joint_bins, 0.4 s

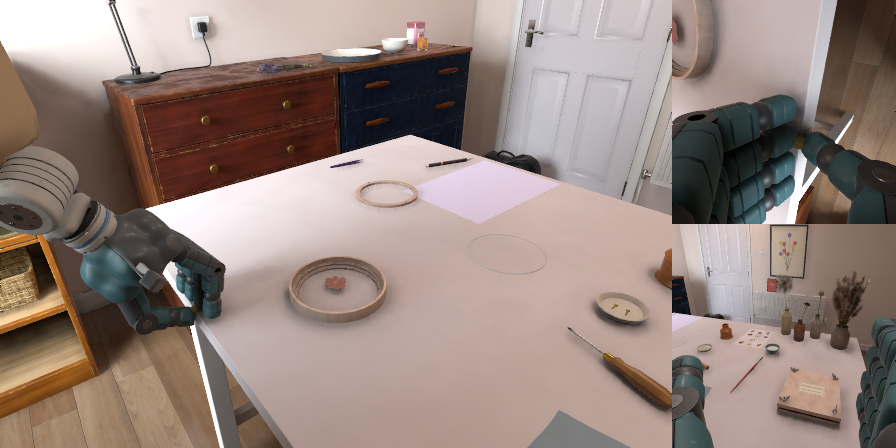R joints 30 27 57 111 -66 -1, 688 -201 296, 50 86 -7, 87 -50 3, 156, tips 0 -96 181, 43 93 184, 14 93 184, -14 93 184, -43 93 184. L joints -66 -4 121 -19 -33 48, 44 391 16, 34 43 -83, -51 -66 -55, 5, tips 0 31 180, 43 0 176, 14 0 176, -14 0 176, -43 0 176. Torso joints 745. Camera 350 -106 422, -15 87 -47, 99 16 -4

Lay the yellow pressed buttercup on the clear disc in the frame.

128 128 128 128 128 128 255 128 128 128 128 128 128 128 128 128 128 128 128 128 128 128 134 150 140 163 91 120 8 128 132 129 128 128 128 128 128 128 128 128 128 128 128 128 128
